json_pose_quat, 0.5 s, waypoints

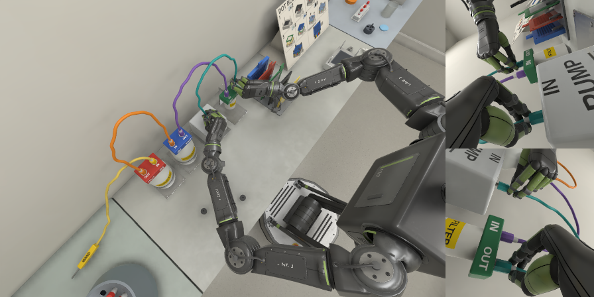R 677 -78 992, 99 -6 -16, 10 96 26, 5, tips 15 34 124, 25 52 126, 6 55 126, -10 41 57, -22 41 52. L 676 94 960, 95 -25 -18, 20 94 -27, 4, tips 15 -33 125, 24 -51 126, 7 -52 126, -10 -40 58, -22 -41 52. Base. Camera 356 352 1670, 24 -25 -94, -76 -65 -2
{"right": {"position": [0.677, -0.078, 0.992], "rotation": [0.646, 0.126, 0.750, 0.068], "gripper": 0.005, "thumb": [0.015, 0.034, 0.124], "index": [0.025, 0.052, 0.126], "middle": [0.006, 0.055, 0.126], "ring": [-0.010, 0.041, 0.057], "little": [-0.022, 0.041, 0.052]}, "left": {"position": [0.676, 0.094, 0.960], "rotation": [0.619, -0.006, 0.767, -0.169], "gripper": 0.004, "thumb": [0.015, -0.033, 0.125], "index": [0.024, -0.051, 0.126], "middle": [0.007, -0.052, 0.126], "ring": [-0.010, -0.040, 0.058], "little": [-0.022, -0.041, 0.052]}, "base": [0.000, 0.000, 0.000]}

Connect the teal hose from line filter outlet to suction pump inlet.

{"right": {"position": [0.675, -0.077, 0.970], "rotation": [0.638, 0.126, 0.757, 0.064], "gripper": 0.000, "thumb": [0.021, 0.074, 0.104], "index": [0.018, 0.031, 0.116], "middle": [0.005, 0.034, 0.114], "ring": [-0.010, 0.044, 0.055], "little": [-0.021, 0.041, 0.051]}, "left": {"position": [0.677, 0.095, 0.958], "rotation": [0.618, -0.006, 0.768, -0.168], "gripper": 0.000, "thumb": [0.020, -0.074, 0.104], "index": [0.017, -0.030, 0.116], "middle": [0.004, -0.030, 0.113], "ring": [-0.010, -0.042, 0.056], "little": [-0.022, -0.042, 0.051]}}
